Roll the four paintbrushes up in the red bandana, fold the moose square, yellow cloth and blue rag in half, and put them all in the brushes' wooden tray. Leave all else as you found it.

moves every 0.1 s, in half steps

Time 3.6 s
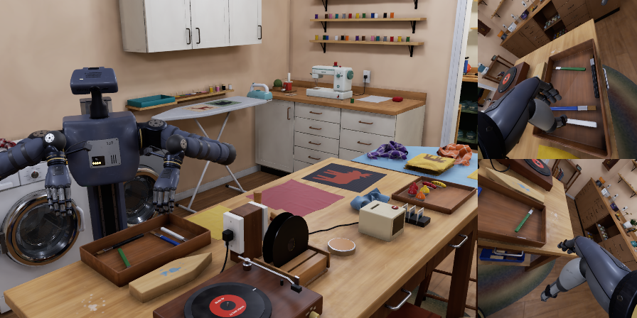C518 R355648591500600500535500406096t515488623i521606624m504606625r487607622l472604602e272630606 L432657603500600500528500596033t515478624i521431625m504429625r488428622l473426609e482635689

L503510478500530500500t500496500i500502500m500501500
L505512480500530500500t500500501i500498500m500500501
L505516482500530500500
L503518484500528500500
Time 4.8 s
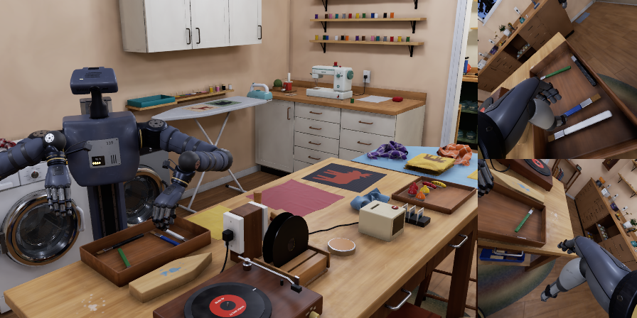C518 R355648591500600500535500406096t515488623i521606624m504606625r487607622l472604602e272630606 L435667596500600500566500575034t515478625i521429625m504429626r488428622l473426609e479640684

hold
hold
L500508500t500495499i500504500m500504499r500504500l500504500
L502516502i500501500m500502499l500505500
L502524502t500491498i500503499m500503499
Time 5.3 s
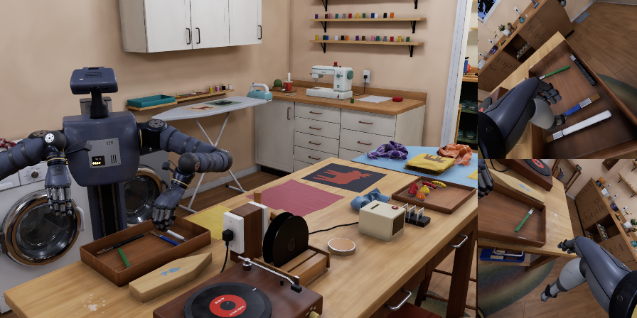C518 R355648591500600500535500406096t515488623i521606624m504606625r487607622l472604602e272630606 L434669596500600500566500575028t515474624i521431625m504431625r488431622l472429609e478641684

L502528502t499500500i500501500m499500500
L502532502t500498500i500502500m500501500r500501500
L500532500t500502501
L500530500t500499500i500499500
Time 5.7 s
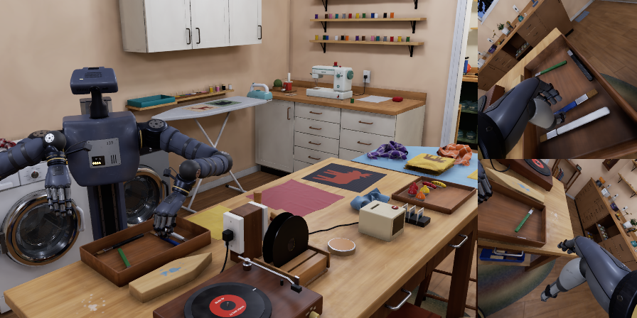C518 R355648591500600500535500406096t515488623i521606624m504606625r487607622l472604602e272630606 L435676596500600500566500575024t515472624i521433625m504432625r488433622l472431609e478644686

L500526500t501494499i500502500m500502500
L500518500t500501500i500501500m500501500
L500512500
L500506500
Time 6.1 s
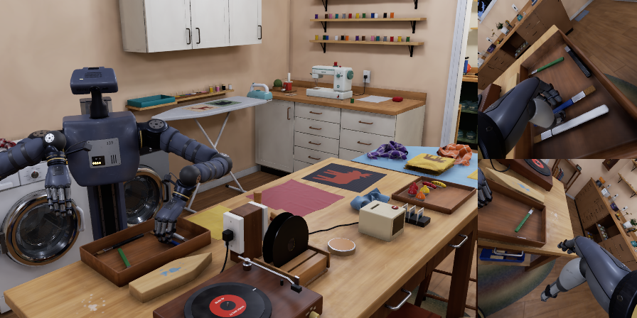C518 R355648591500600500535500406096t515488623i521606624m504606625r487607622l472604602e272630606 L435680596500600500566500575023t515471624i521434625m504434625r488433622l472431609e478646686

hold
hold
Lt500497500i500503500m500503500r500504500l500504500
Lm500504500r500505500l500505500
Lt500496500i500504500m500504500r500505500l500505500
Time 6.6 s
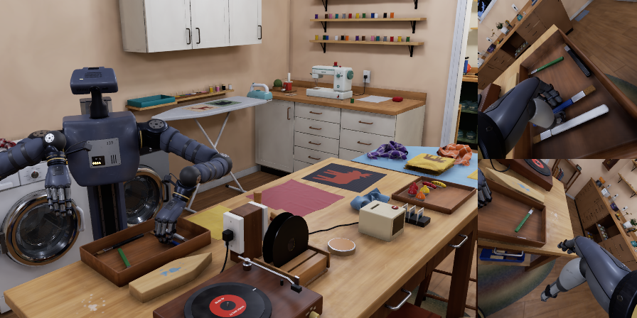C518 R355648591500600500535500406096t515488623i521606624m504606625r487607622l472604602e272630606 L435681596500600500566500575020t515471624i521436625m504436625r488436622l472434609e478646686

Lt500497500i500504500m500504500r500505500l500506500
Lt500497500i500504500m500504500r500505500l500506500
Lt500497500i500504500m500504500r500505500l500506500
Lt500501500i500504500m500504500r500505500l500506500
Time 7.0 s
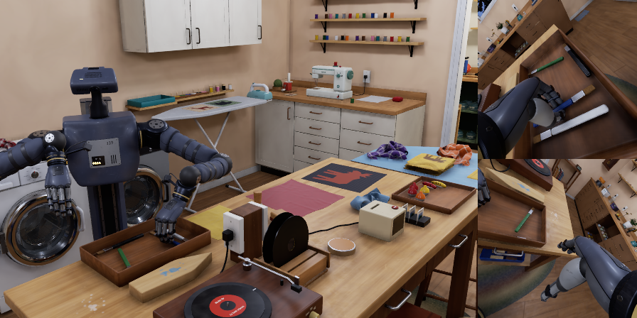C518 R355648591500600500535500406096t515488623i521606624m504606625r487607622l472604602e272630606 L435681596500600500566500575013t515468624i521440625m504441625r488442622l472441609e478646686

Li500501500m500505500r500501500l500506500
Lt500495499m500499500r500501499l500501500
Lt501489498i500502499m500499500r500502499
Lt501486496i500505498m500500499
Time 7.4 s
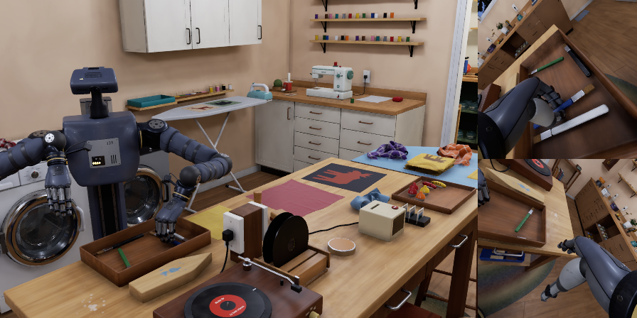C518 R355648591500600500535500406096t515488623i521606624m504606625r487607622l472604602e272630606 L435681596500600500566500575011t515467624i521441625m504441625r487443622l472445610e478646686

Lt500489497m500502499
Lt500489497i500507498m500504498l500501500
Lt500490497i499508498
hold
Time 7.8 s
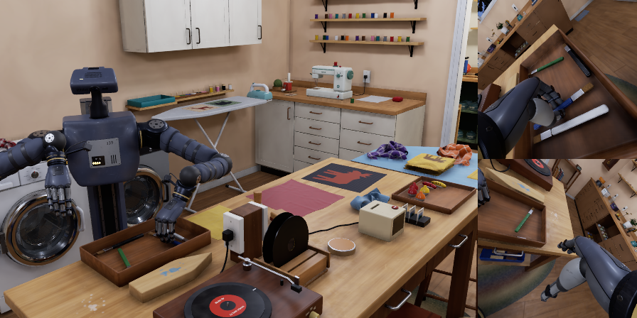C518 R355648591500600500535500406096t515488623i521606624m504606625r487607622l472604602e272630606 L435681596500600500566500575010t516466624i521441625m504442625r487444622l472445610e478646686

L500498500
L500488500
L500474502
L502458502
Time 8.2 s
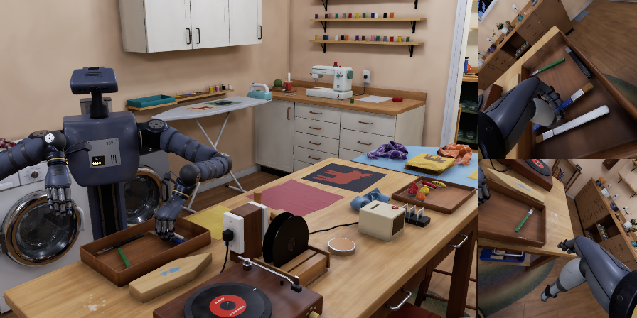C518 R355648591500600500535500406096t515488623i521606624m504606625r487607622l472604602e272630606 L435678596500600500566500575010t516466624i520441626m504442625r487444622l472445610e478645686

L504446506
L513434515500496500500
L527430527500492500500
L542432540500488500500e528462540
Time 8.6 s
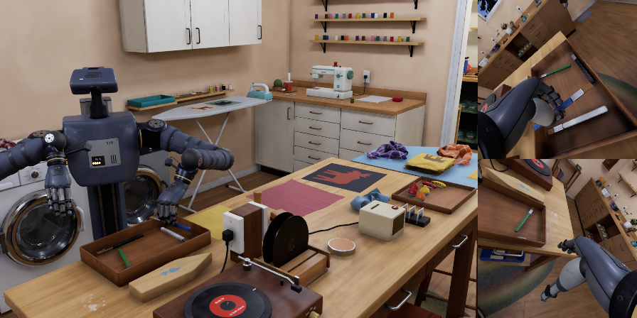C518 R355648591500600500535500406096t515488623i521606624m504606625r487607622l472604602e272630606 L438664600500600499564500577010t516466624i520441626m504442625r487444622l472445610e481640688

L551440553502484500500
L561456561502482500500
L567472564500480500500
L568486568500478500500
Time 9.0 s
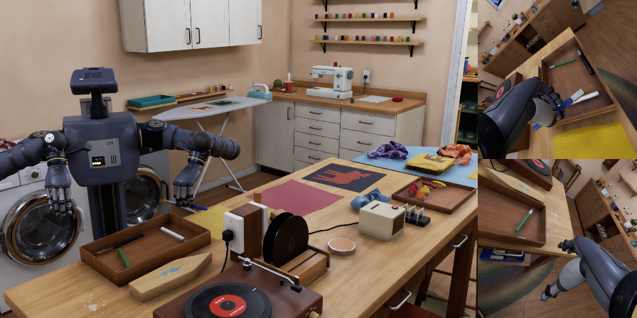C518 R355648591500600500535500406096t515488623i521606624m504606625r487607622l472604602e272630606 L451654613500600500553500585010t516466624i520441626m504442625r487444622l472445610e487633703

L568492570500478500500t499489497m500503499
L570496568502478500500
L570496568502476500500
L568496568500476500500
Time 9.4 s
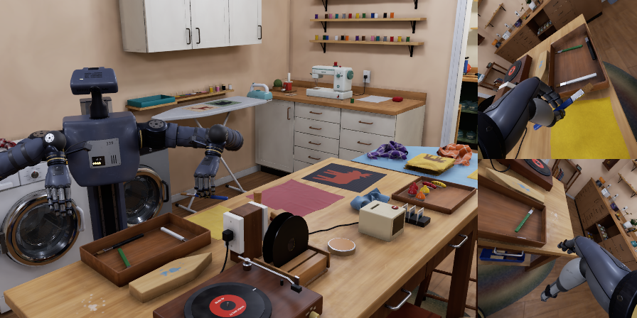C518 R355648591500600500535500406096t515488623i521606624m504606625r487607622l472604602e272630606 L466653628500600500537500593010t515467624i520441626m504442625r487444622l472445610e490629724

L568496568500476500500
L570498568500476500500
L570498568502476500500
L570498568502476500500
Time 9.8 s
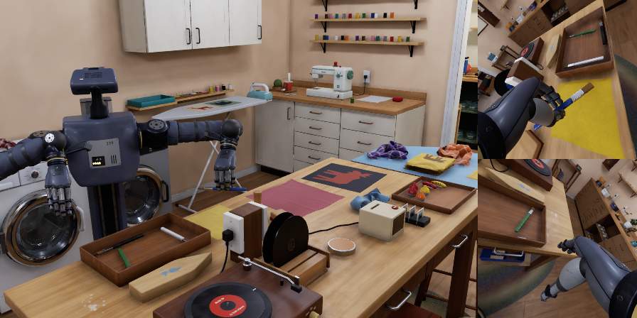C518 R355648591500600500535500406096t515488623i521606624m504606625r487607622l472604602e272630606 L482652643500600500519500598010t515467624i520441626m504442625r487444622l472445610e487622744

L570498568500476500500
L570498568500474500500
L570498568500474500500
L570500568500476500500e471476553
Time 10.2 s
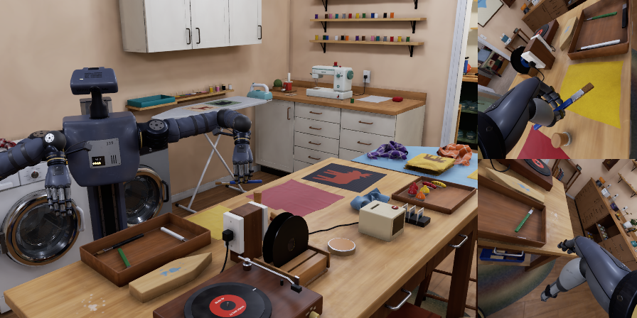C518 R355648591500600500535500406096t515488623i521606624m504606625r487607622l472604602e272630606 L498652659500600500499500600010t515467624i520441626m504442625r487444622l472445610e481613759

L570500568502476500500
L571500566502474498500
L573502566500474498500
L571506566500474500500
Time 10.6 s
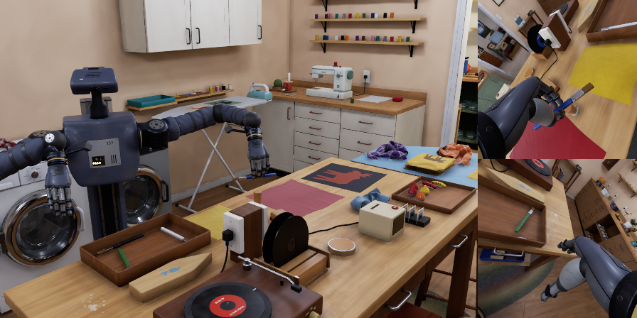C518 R355648591500600500535500406096t515488623i521606624m504606625r487607622l472604602e272630606 L513652674500600500480500598010t515467624i520441626m504442625r487444622l472445610e475609768

L573508566500474500500
L573514564500474500500
L573516562500474500500
L571520562502474498500
